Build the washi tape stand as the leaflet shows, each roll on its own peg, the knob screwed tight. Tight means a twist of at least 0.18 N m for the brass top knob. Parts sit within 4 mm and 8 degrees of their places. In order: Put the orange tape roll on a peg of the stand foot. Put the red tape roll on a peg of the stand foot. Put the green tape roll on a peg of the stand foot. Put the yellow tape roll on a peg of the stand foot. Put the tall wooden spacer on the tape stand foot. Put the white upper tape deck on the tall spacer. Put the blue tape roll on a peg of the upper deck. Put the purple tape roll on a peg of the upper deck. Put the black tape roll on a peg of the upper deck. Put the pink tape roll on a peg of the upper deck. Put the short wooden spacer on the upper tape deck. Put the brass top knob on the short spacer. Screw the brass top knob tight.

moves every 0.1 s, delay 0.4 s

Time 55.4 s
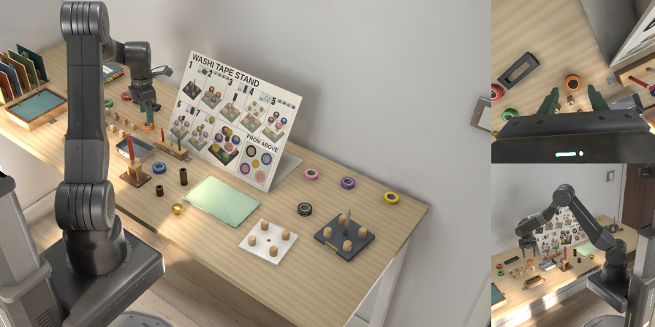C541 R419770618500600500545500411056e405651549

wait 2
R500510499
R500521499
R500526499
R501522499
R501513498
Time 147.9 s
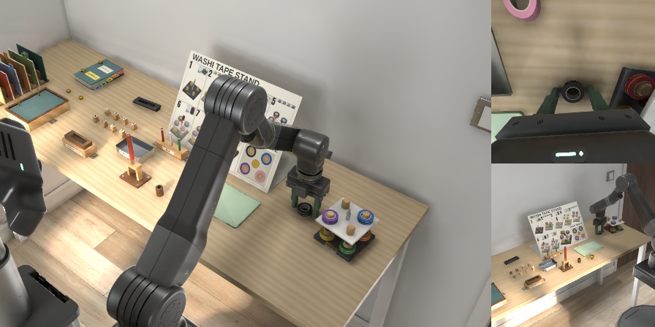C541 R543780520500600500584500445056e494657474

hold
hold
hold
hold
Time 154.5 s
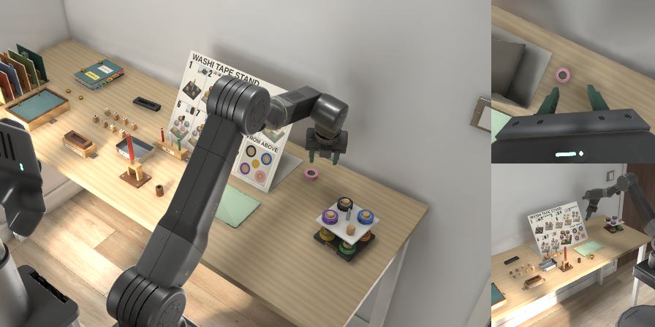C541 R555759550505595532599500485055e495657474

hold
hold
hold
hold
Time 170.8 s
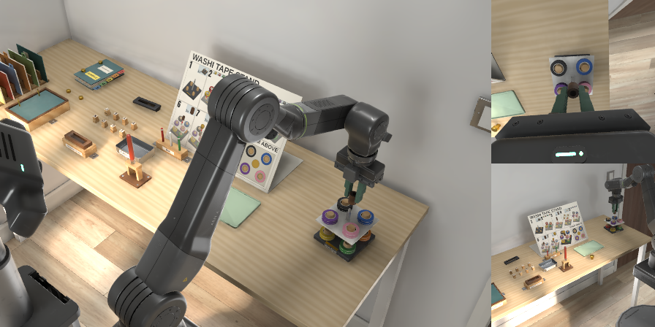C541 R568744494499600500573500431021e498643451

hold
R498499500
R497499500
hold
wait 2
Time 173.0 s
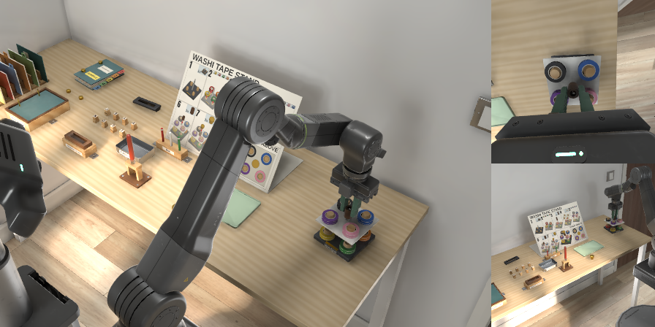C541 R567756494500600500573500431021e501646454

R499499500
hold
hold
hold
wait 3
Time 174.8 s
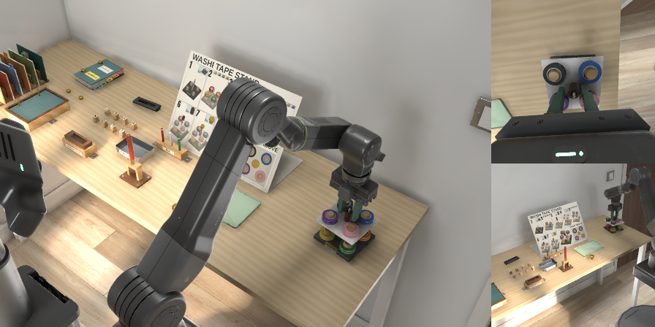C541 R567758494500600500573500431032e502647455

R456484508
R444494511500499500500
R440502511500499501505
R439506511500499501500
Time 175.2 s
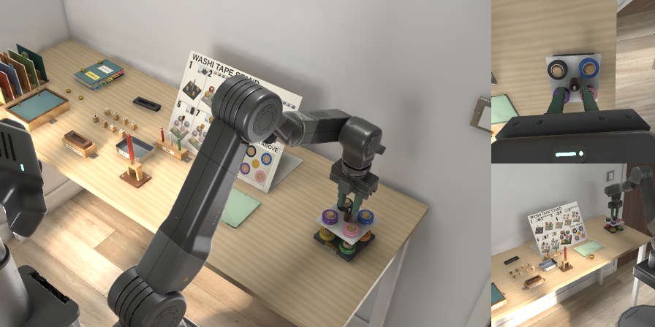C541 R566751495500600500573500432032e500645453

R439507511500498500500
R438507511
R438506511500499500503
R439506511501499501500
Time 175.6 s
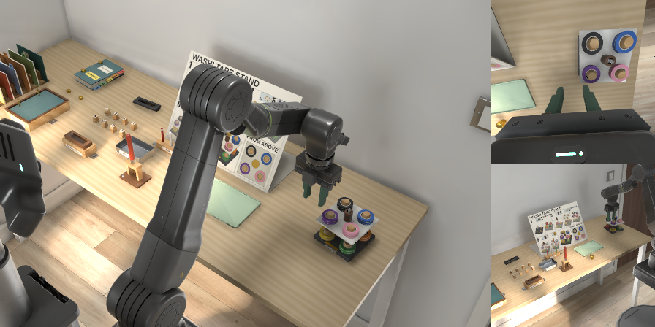C541 R542750499500600500574500433037e486637451

R440506511501498501500
R439506511
R439506511500499500503
R439506511500499501500
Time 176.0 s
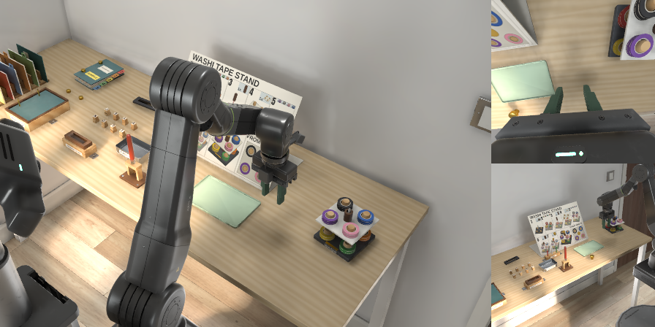C541 R515753505501600500575499434040e473633451

R439506511500499501500
R440506512500498501500
R440507511500498501503
R443511510
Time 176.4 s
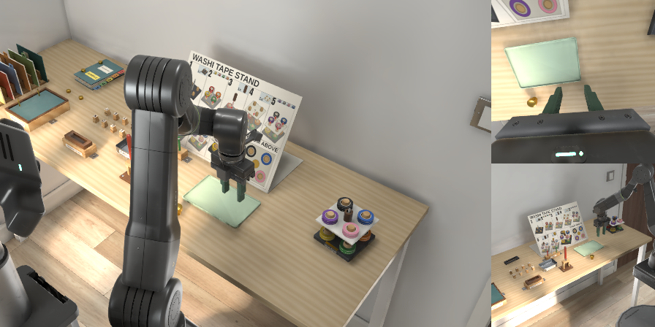C541 R489756510501600500577499436043e461631451

R450515509
R470522506501499500500
R490525502
R500516500500500501500
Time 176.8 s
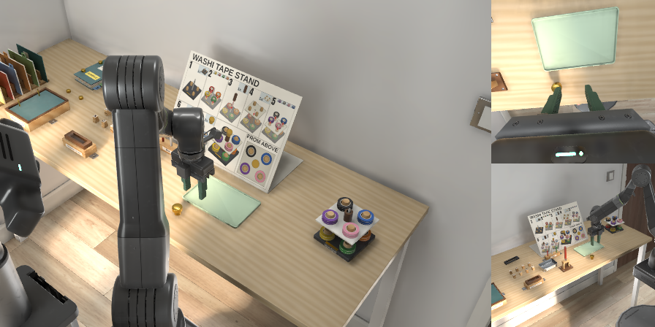C541 R463759515500600500578499438046e450632454

R501505500
hold
hold
hold
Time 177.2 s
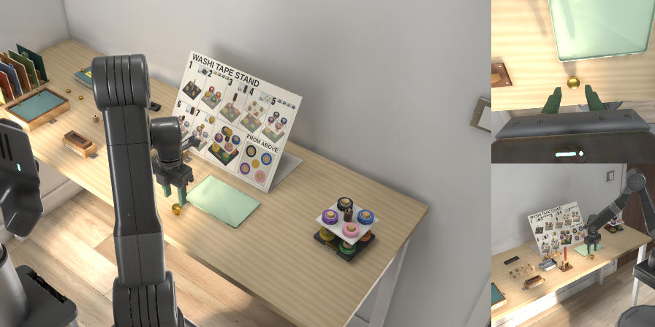C541 R452768517501600500579499438046e443636461

hold
R501499499
R502499498
hold
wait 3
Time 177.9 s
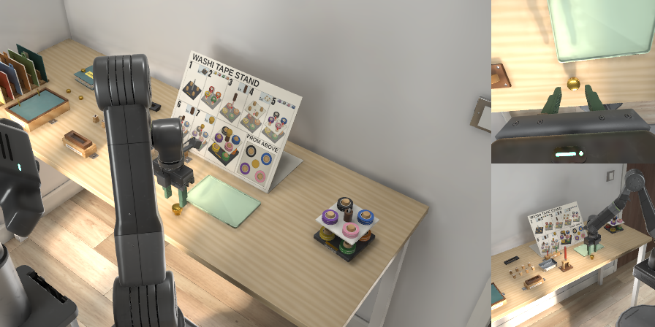C541 R452769518500600500579500438046e443637462

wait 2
R501509499
R501518499
R500522500
R500520499
R500512498
R501504499
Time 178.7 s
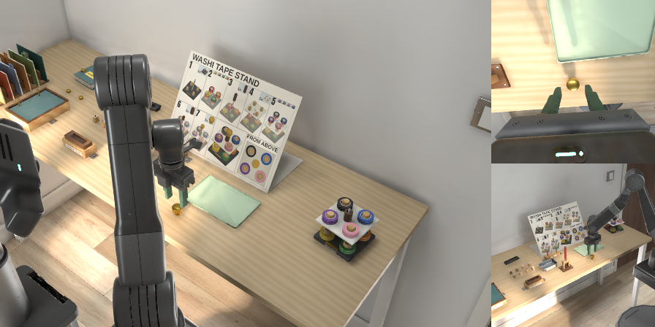C541 R453770517500600500579500438046e444637463

hold
R500499499501500500476
hold
R500499499500500500500
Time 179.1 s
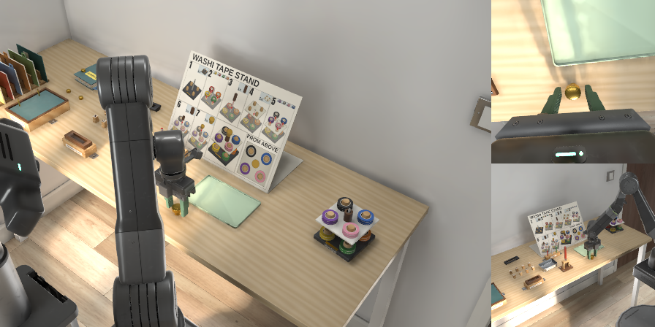C541 R453778517500600500579500438046e443641469

hold
hold
hold
hold
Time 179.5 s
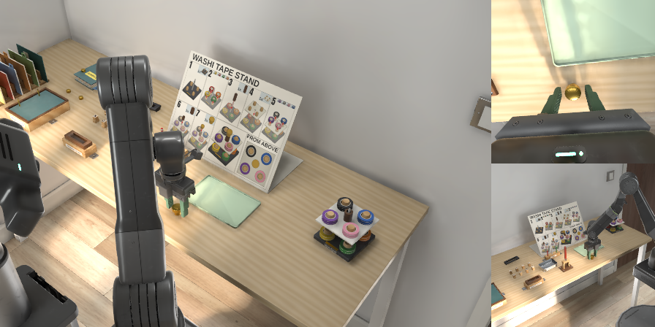C541 R453778517500600500579500438046e443641469

hold
R501485499500500500504
R503470498
R510458496
R518455495500497500500
R529459494500484500500
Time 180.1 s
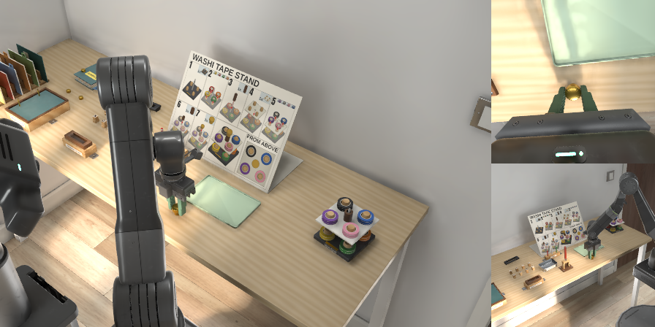C541 R453778517500600500579500438029e443641469

R540468492500470500500
R550479490500463500500
R556486488500462499500
R559488488500462499500
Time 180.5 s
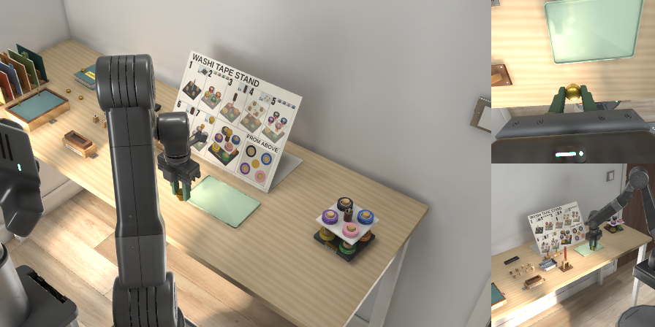C541 R458761516500600500581500442029e446634457

R560489488500462499500
R560489488500463499500
R560490488500463499500
R560489488500462499500
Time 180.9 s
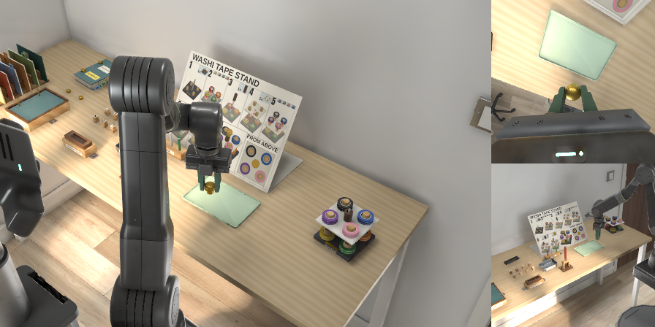C541 R480752512500600500600500492029e455630449

R560489488500462499500
R560490488500463499500
R560490488500463499500
R560489488500463499500
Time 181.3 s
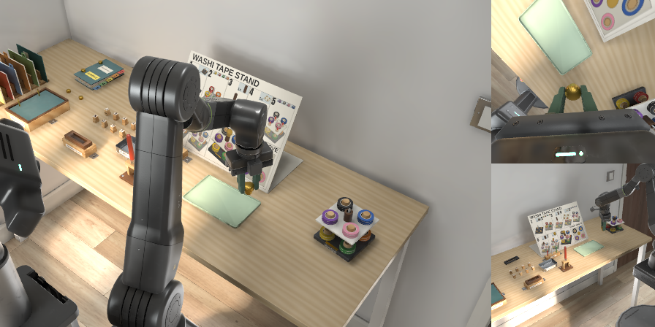C541 R506747507499600500589500546029e465630447

R560489488500463499500
R559489488500462499500
R558490488500463499500
R554494488500465499500
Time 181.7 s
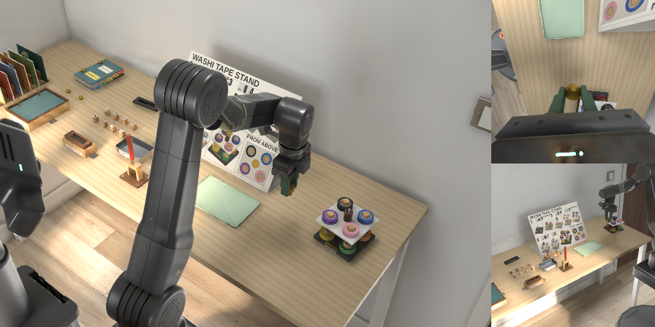C541 R532743501500600500551500586029e476632447

R547500490500468500500
R529512494500480500500
R511522498
R501516499
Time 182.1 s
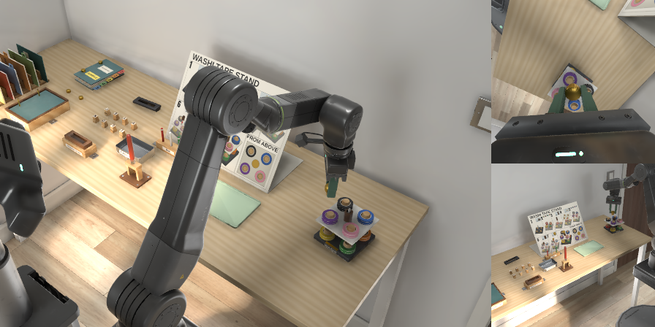C541 R557739496500600500499500600029e488637448

hold
R498499499
hold
hold
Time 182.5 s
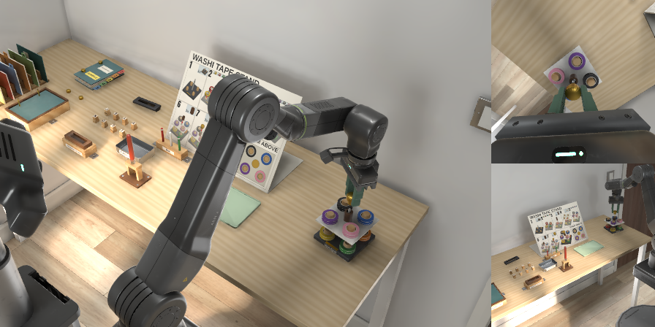C541 R568745494499600500476500597029e498643451

R499499500
R498499501
hold
R498499500
hold
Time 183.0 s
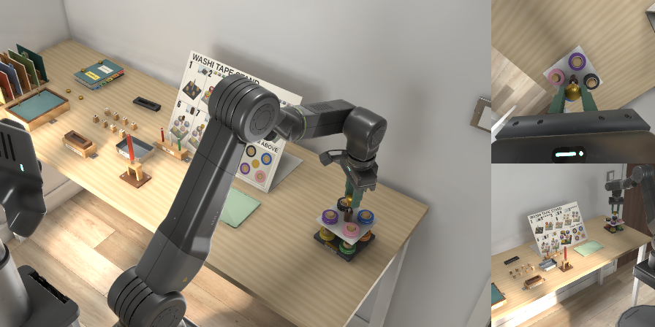C541 R568746494500600500476500597029e498643451

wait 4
R499504500
R500509500
R500510500
R499508499
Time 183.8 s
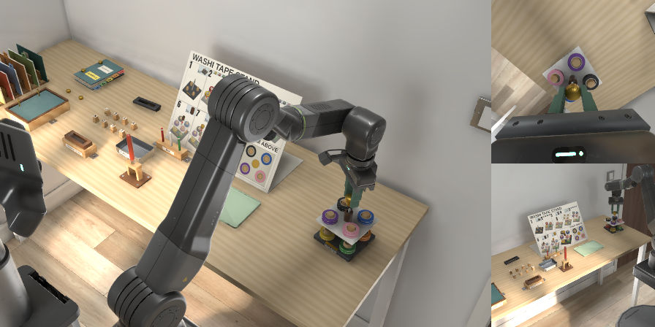C541 R568746494500600500476500597029e498643451

R499507499
R499507500
hold
hold
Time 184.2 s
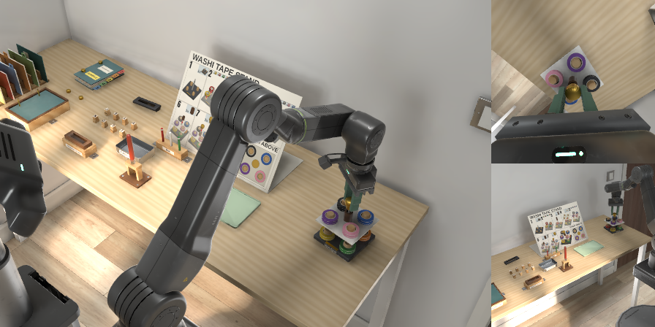C541 R568749494500600500476500597029e499644452

R499501500500522499500
R499501500500543499500
R499501500500552500500
R499501500500553500500
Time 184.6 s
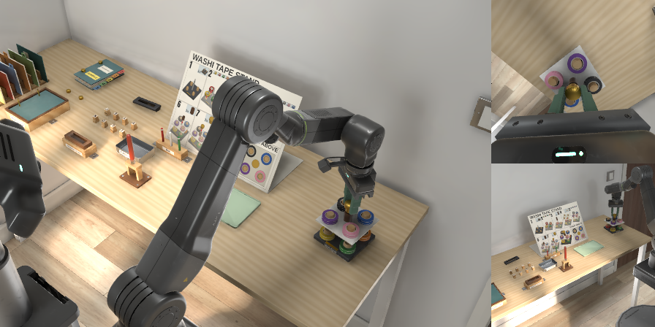C541 R568751494500600500476500597029e500645453

R499501500500554500500
R499501500500554500500
R499501500500553500500
R499501500501553500500
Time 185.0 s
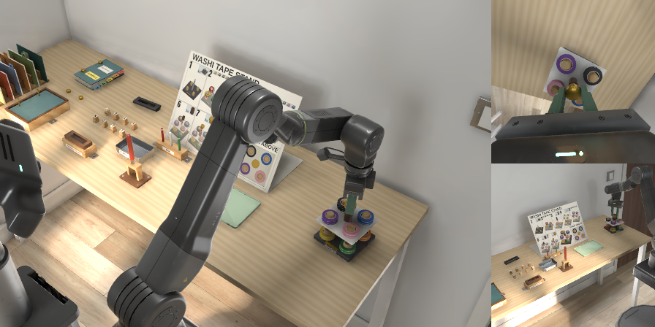C541 R568751494500600500535500594029e500645453

R499501500501554500500
R499501501500554500500
R499501501500553500500
R499501501500553500500
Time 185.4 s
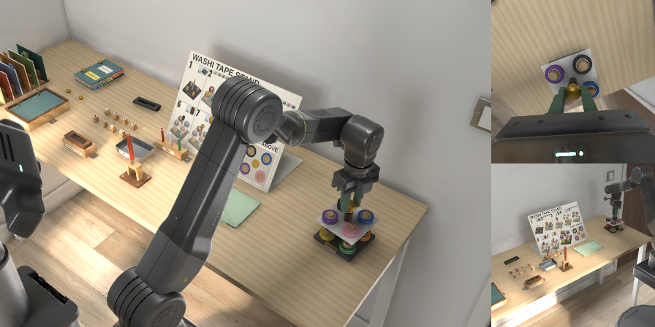C541 R568751494500600500591500542029e500645453

R500501501501554500500
R500501501501554500500
R500501500501553499500
R500501500500553500500
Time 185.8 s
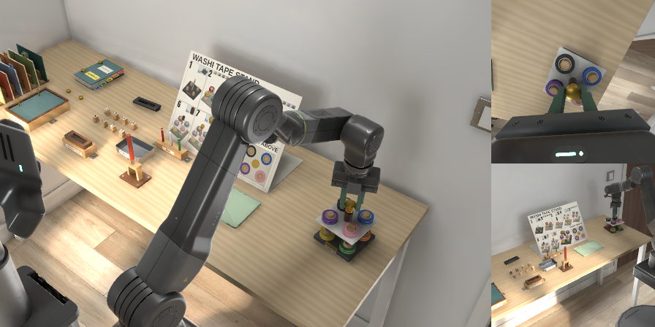C541 R568751494500600500594500466029e500645453

R500501500500554500500
R500501500500554500500
R500501500500553499500
R500501500500553499500
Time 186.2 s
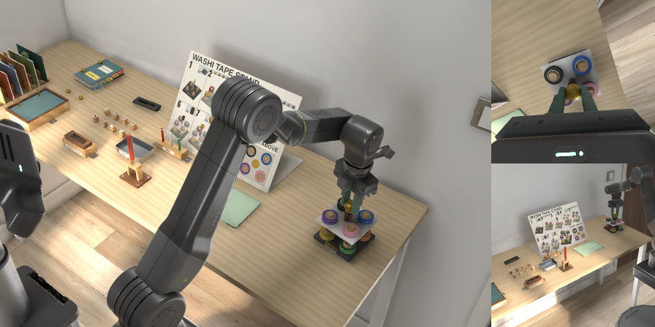C541 R568751494500600500542500409029e500645453

R500501500500554499500
R500501500501554500500
R500501500501553500500
R500501500500553500500
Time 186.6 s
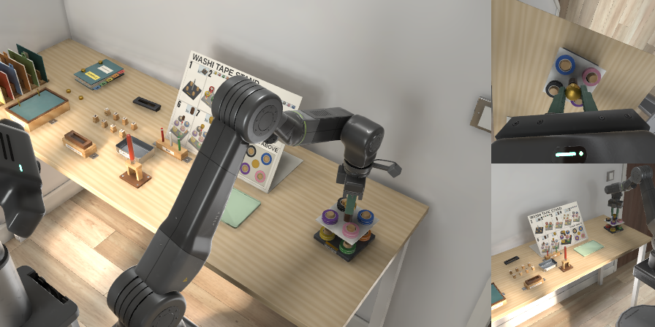C541 R568751494500600500466500406029e500645453

R500501500500554499500
R500501500500554499500
R500501500500553500500
R500501500500550500500
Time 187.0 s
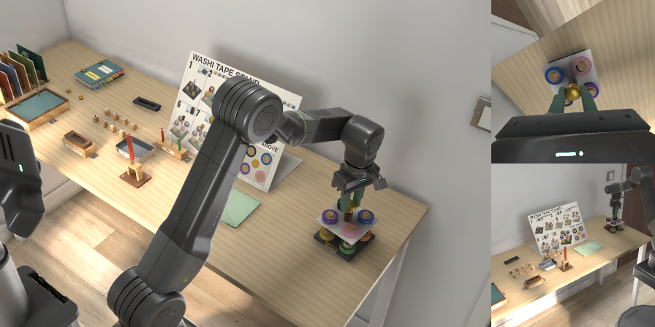C541 R568751494500600500409500458029e500645453

R500501500500532499500
hold
hold
hold
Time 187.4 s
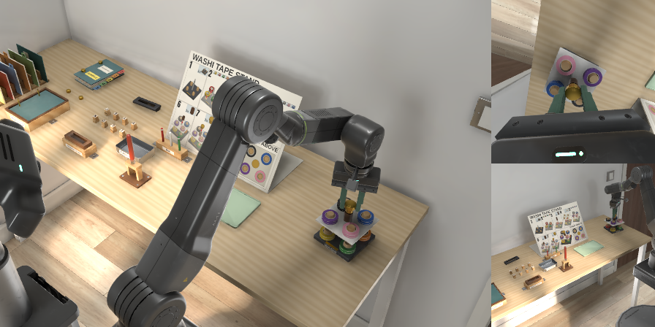C541 R568751494500600500406500534029e500645453

R499499500500500500500
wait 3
R499499499
hold
hold
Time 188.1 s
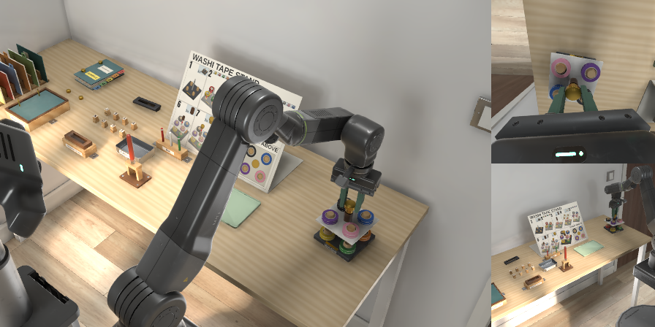C541 R568751494500600500414500551029e500645453

hold
R499499500500500500510
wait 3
R499499499500495500500
R499500499500475499500
R499500499501454499500
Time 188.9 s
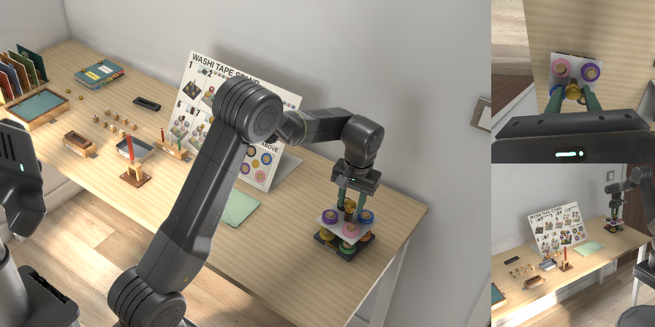C541 R568751494500600500414500551039e500645453

R499500500500445500500
R500500500500443500500
R500500500500443500500
R499499499500443500500
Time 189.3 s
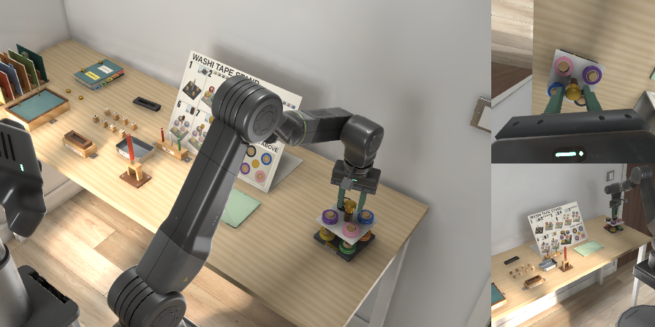C541 R568752494500600500404500528039e500645453

R499499499500443500500
R499499499500443500500
R499499499500443500500
R499499500500443500500
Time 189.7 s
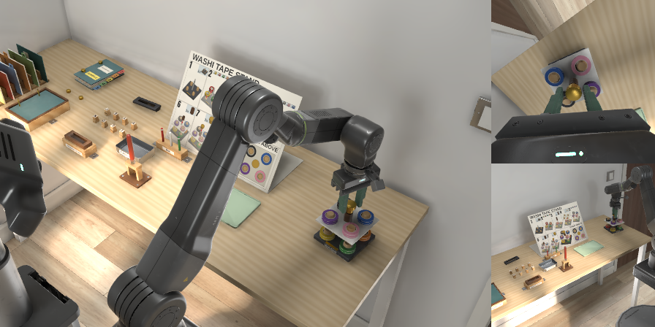C541 R568752494500600500416500447039e500645453

R499499500500443500500
R499500500500442500500
R499500499500442500500
R499499499500443499500
